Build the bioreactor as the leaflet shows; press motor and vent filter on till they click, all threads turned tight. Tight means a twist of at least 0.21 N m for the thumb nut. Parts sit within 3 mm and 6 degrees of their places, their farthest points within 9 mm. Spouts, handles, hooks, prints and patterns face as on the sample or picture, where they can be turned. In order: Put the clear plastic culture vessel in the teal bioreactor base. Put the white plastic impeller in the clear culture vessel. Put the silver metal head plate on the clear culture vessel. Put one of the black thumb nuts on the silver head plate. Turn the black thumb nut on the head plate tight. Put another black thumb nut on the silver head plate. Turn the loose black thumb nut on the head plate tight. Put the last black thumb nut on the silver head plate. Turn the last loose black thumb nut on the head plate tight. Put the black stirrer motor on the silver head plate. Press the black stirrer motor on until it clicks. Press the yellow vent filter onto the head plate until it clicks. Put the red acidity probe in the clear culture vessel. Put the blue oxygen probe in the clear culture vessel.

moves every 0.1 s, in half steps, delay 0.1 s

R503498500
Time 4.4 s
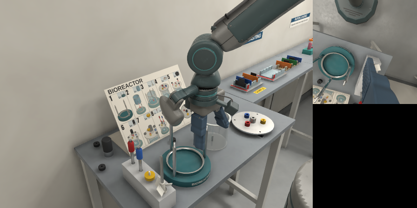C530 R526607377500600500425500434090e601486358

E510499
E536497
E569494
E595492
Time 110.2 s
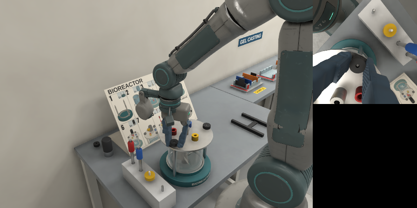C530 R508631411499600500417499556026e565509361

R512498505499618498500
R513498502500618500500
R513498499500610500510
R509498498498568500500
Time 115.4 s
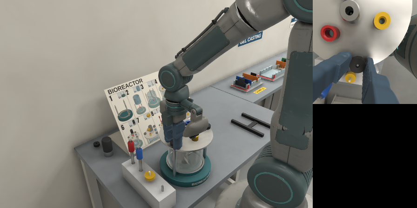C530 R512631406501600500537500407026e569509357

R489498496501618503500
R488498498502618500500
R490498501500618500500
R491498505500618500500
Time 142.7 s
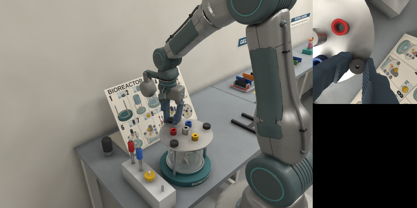C530 R507631445499600500431499573025e554514381

R512498504500618500500
R513498500500618500500
R513498499500610498510
R508498496500568498500
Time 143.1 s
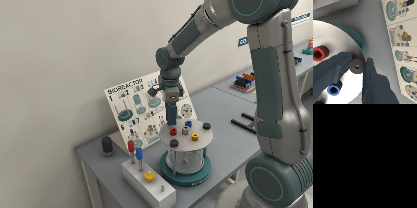C530 R510631446499600501512499599025e555513380

R503498497500524500500
hold
hold
hold
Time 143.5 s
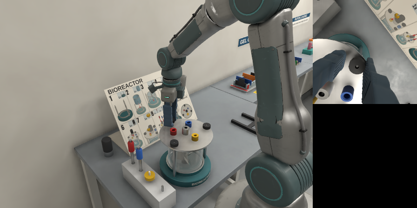C530 R511631446499600501532499595036e555513380

R496496501500452500500
R489496504500402500500
R484496501500382500500
R486498494500382500500
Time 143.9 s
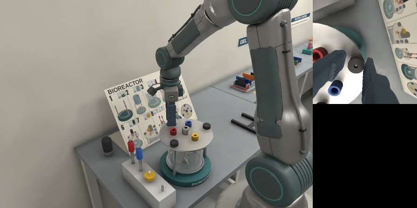C530 R508631447500600500474499597036e554514381

R488498491500384500500
R489498487500384500500
R492498485500382500500
R495496484500382500500
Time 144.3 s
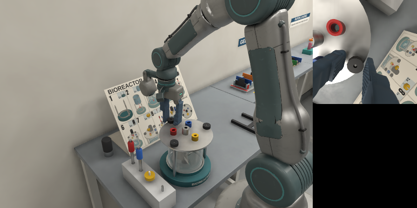C530 R506631445500600500409500542036e553514381

R499496483500382500500
R502498481500382500500
R506498482500384500500
R508498483500384500500
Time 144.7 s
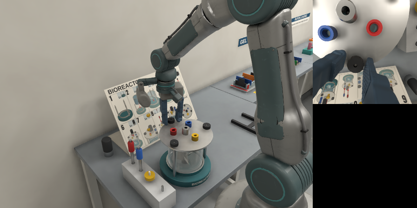C530 R506631441500600501410500456036e554513378

R511498486500382500500
R514498488500382500500
R517498492500382500500
R518498496499382498500
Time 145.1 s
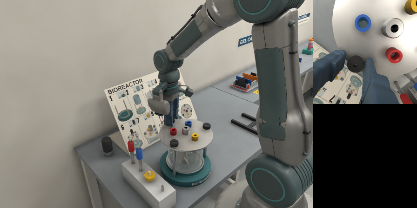C530 R509631439499600501477501403036e556512376

R516498500500384498500
R516498504500384500500
R515498505500382500500
R514498508500382500500
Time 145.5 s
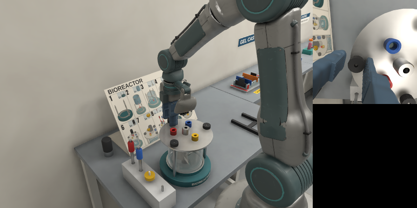C530 R512631440499600500561501421036e557512376

R512498511501382498500
R509498514502382499500
R505496513500382500500
R501498512500392500500
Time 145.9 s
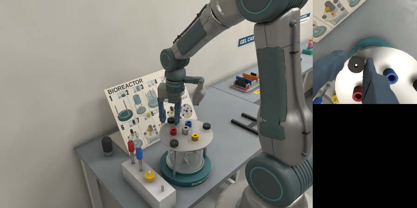C530 R514631443500600500600500497036e557512378

R498498506500432500500
R496498501502476500464
hold
hold
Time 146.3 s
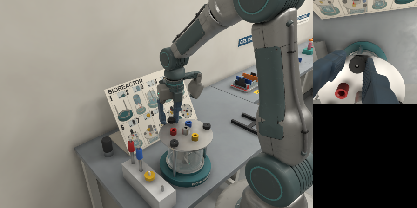C530 R513631444500600501596500527026e557512378

R499498498500500500500
R501496496500508500500
R500498492499550502500
R502498486500594502500
